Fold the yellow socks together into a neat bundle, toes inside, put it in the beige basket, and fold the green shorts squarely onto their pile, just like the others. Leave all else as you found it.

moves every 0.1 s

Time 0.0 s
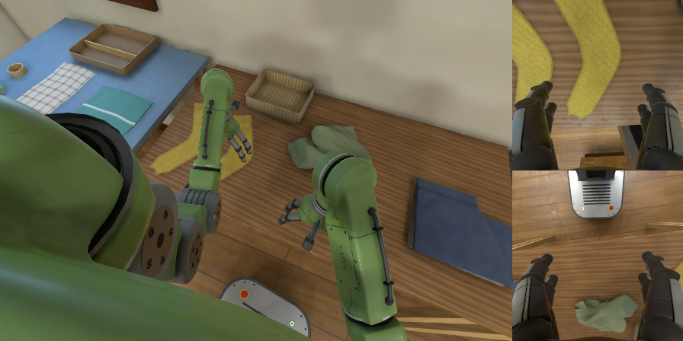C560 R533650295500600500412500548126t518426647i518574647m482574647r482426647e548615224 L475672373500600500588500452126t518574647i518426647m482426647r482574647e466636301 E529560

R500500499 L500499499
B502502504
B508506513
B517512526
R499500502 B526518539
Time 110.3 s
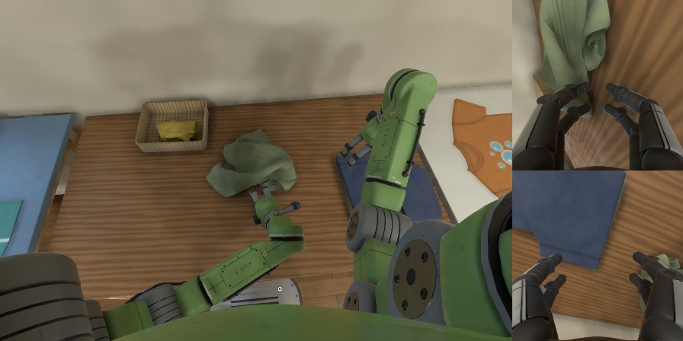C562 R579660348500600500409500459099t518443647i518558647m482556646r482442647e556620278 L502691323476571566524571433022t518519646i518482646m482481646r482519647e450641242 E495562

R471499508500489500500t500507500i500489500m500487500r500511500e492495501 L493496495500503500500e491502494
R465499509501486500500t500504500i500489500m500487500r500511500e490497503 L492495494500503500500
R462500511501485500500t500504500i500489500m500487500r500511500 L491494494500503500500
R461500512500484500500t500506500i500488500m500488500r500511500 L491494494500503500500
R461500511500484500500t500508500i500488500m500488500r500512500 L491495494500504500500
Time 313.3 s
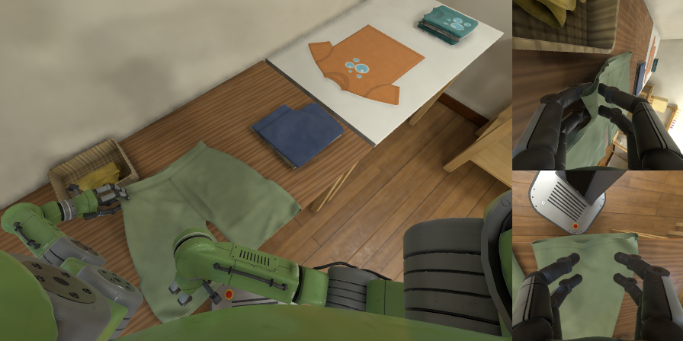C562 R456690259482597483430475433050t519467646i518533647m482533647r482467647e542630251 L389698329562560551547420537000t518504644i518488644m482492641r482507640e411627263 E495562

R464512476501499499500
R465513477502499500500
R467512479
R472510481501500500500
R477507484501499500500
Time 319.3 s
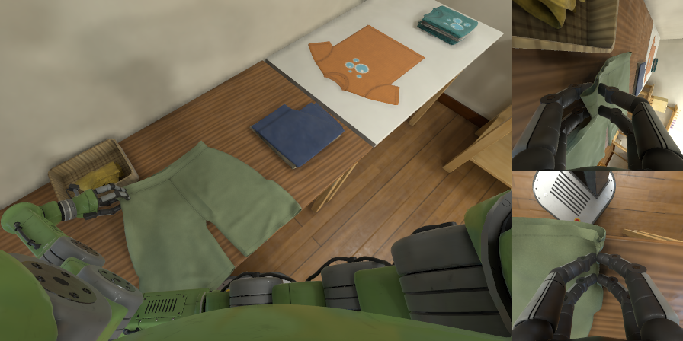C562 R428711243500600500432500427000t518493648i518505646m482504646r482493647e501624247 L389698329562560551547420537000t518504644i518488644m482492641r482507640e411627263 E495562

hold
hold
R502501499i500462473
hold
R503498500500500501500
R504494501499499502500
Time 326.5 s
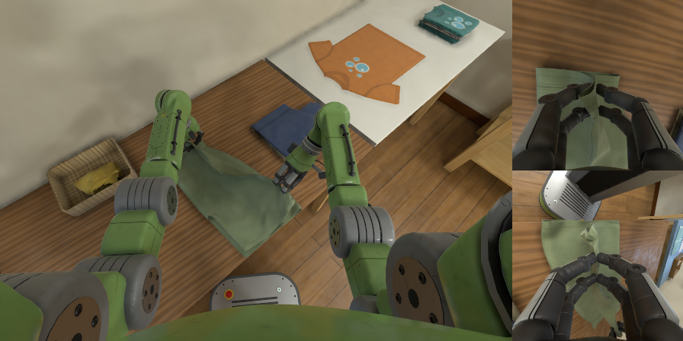C562 R520680329454579459440438449000t518494648i518506646m482504646r482493648e548618277 L439693380493598518568491573000t518503643i518487644m482491641r482507640e447617292 E495562

R509518508498500502500 L505509503501500501500
R508517506498501502500 L504509502500499502500
R507515505498501502500 L503507503
R506513503 L503506502
R504511503499501501500 L503505501
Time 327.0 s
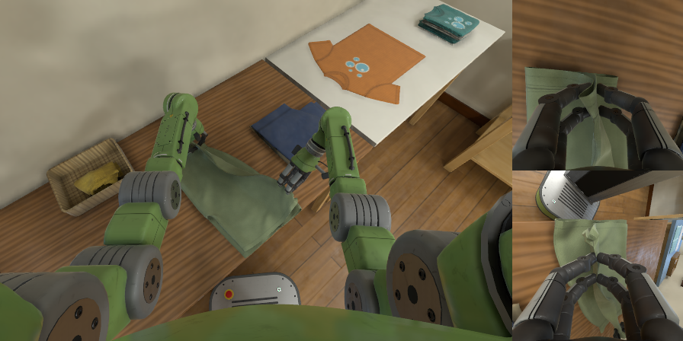C562 R524689333451575456442434452000t518494648i518506646m482504646r482493648e550621285 L441698382491598518568493573000t518503643i518487644m482491641r482507640e448616295 E495562

R503509502 L502504500501500501500
R502506501500500501500 L501503500
R501503500 L500501499
R501500499500500500500 Li500514493
hold
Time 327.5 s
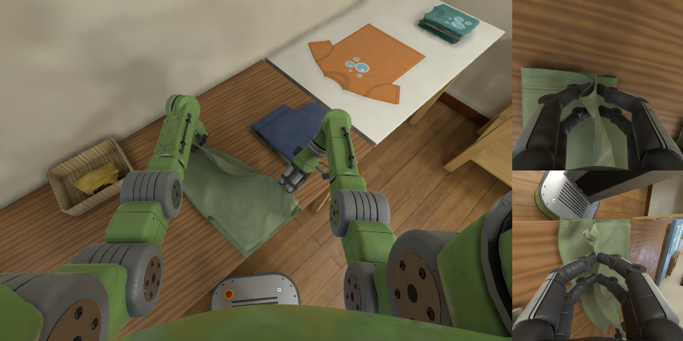C562 R525691334450574455443433453000t518494648i518506646m482504646r482493648e551623287 L442699382490598519568493573000t518502643i518487644m482491641r482507640e448617296 E495562

hold
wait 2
R499500499
R499499498
R499499498
hold
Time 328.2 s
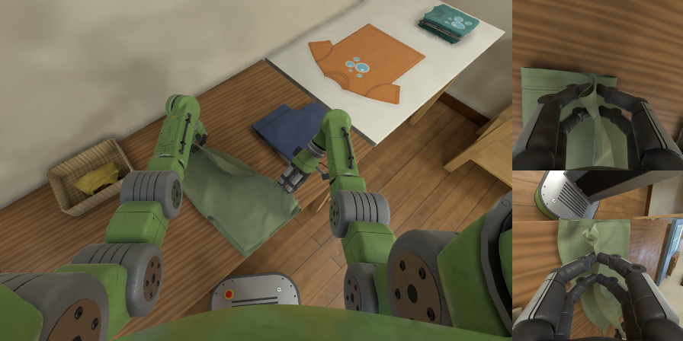C562 R525691333450574455443433453000t518494648i518506646m482504646r482493648e550623287 L442699382490598519568493573000t518502643i518486644m482491641r482507640e448617296 E495562

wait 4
L500499499
R501503499499500501500 L500501499
R502507500 L501503500
R503510501498500502500 L502505501499500500500
R503513501498501503500 L502506501
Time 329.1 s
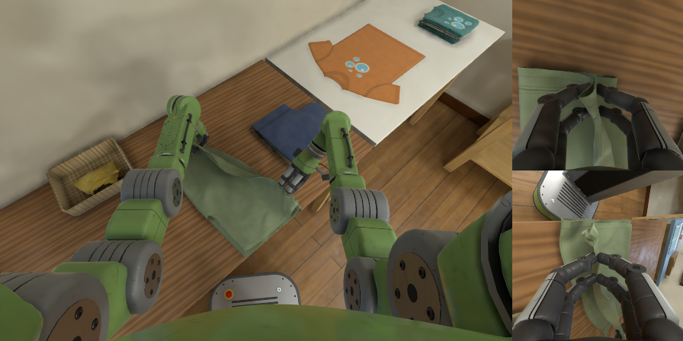C562 R525694334449573454444431454000t518494648i518506646m482504646r482493648e551623290 L442700383490598518567493573000t518502643i518486644m482491641r482507640e449616298 E495562

R503514501498501503500 L502507501499500501500
R503514501498500502500 L502508500
R504514501498500502500 L502506501
R504515500498500503500 L502507500499500500500
R503515500498500503500 L502507501
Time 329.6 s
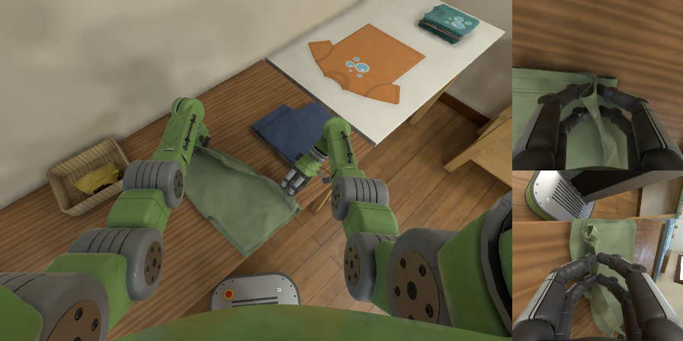C562 R527701334446568451447427457000t518494648i518506646m482504646r482493648e553625297 L443705384490598517568495574000t518502643i518486644m482491641r482507640e449614301 E495562

R503514501498500502500 L502507501
R503511501499500501500 L501506500
R502508500499500501500 L501503499500500501500
R501504499e502492512
Re501494506 L500500497
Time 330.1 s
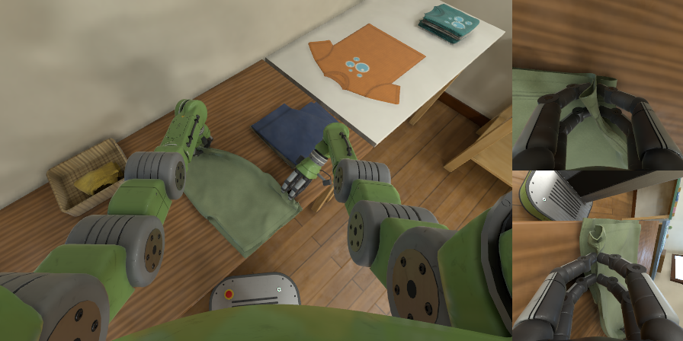C563 R528708335443564448450423460000t518494648i518506646m482504646r482493647e555622305 L444708384488598516568496574000t518502643i518486644m482491641r482507640e450613304 E495562

hold
hold
hold
hold
R499498498
hold
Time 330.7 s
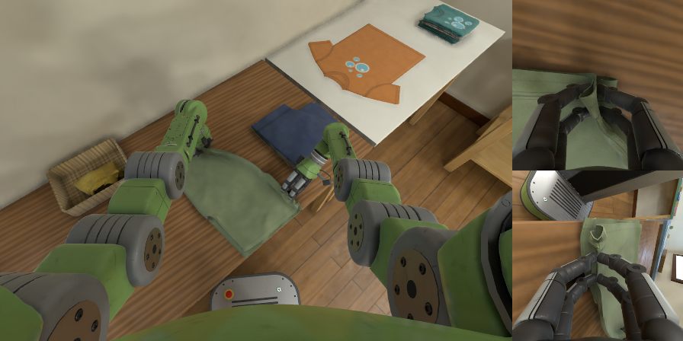C563 R528708335443564448450423460000t518494648i518506646m482504646r482493647e555622305 L444708384489598516568496574000t518502643i518486644m482491641r482507640e450613304 E495562

hold
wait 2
R501498498
R503498498
R504498498
R504498498
